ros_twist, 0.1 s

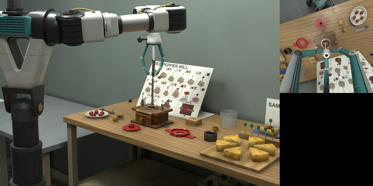R 564 -379 257, 1 1 -100, 96 29 1, 29, tips 0 -20 198, 18 11 198, -18 11 199. Base. Camera -1251 -803 566, 94 25 -21, 26 -96 1

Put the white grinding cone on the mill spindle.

twist: {linear: {x: 0.002, y: 0.001, z: -0.027}, angular: {x: 0.01, y: -0.03, z: 0.04}}
gripper: {position: 0.014}
thumb: {thumb_x: 0.000, thumb_y: 0.000, thumb_z: 0.000}
index: {index_x: 0.000, index_y: 0.000, index_z: 0.000}
middle: {middle_x: 0.000, middle_y: 0.000, middle_z: 0.000}
cmd_vel: {linear: {x: 0.000, y: 0.000}, angular: {z: 0.00}}
